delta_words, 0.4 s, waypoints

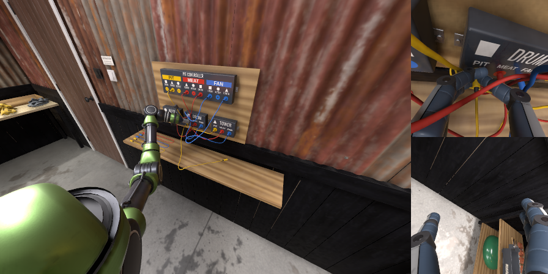R 380 777 111, 61 47 64, 66 -74 -9, 126, tips 0 -75 146, 12 74 147, -12 74 147. L -115 431 794, 56 56 60, 81 -24 -53, 0, tips 0 5 142, 12 4 141, -12 -13 148. Base. Head 27 34. Camera 1515, 0 56 83, 100 0 0

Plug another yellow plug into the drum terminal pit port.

R right 1 down 1 away 1 tipaway 0t500500500i500500500m500500500 L left 2 down 1 near 3 tipaway 0t500473482i500514491m500533482 B500500500
